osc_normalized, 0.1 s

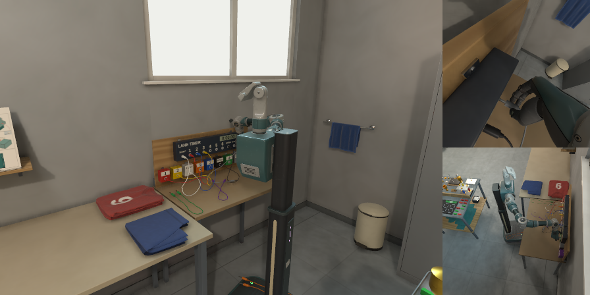R 553 -552 1012, 29 19 -94, -22 -94 -26, 9, tips 13 34 124, 24 57 125, 6 58 125, -10 43 56, -22 42 51. Base. Camera -601 1145 1556, 59 -76 -26, -79 -61 0

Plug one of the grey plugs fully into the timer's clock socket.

[0.001, 0.000, -0.004, 0.000, 0.000, 0.000, 1.00, 0.000, 0.000, 0.000, 0.000, 0.000, 0.000, 0.000, 0.000, 0.000, 0.000, 0.000, 0.000, 0.000, 0.000, 0.000, 0.000, 0.000, 0.000]
